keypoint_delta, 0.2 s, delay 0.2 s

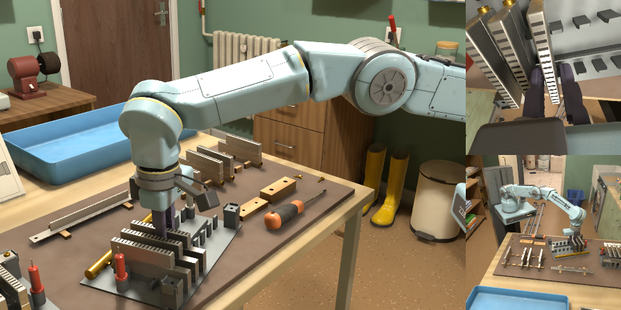R -108 399 617, 0 100 0, 36 0 93, 17. Base. Camera 476, 0 40 92, 100 -1 0

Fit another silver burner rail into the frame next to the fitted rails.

R504461534502500497504501496 B500500500
